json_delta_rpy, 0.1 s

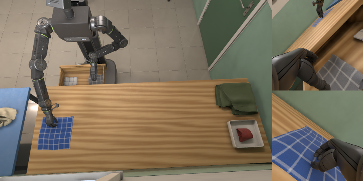R 739 -209 795, 20 15 -97, 98 -1 20, 14, tips 14 26 105, 18 52 106, 4 52 105, -10 53 102, -23 54 92. L 299 71 761, 14 -1 -99, -98 11 -14, 75, tips 12 5 105, 18 -83 106, 4 -83 105, -11 -83 102, -23 -82 89. Base. Camera 1062 432 2217, -38 2 -92, 5 100 0

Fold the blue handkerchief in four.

{"right": {"position": {"x": -13.0, "y": -0.2, "z": -2.4}, "rotation": {"roll": -0.8, "pitch": 4.7, "yaw": 0.8}, "grip": 0.29}, "left": {"grip": 0.92}}
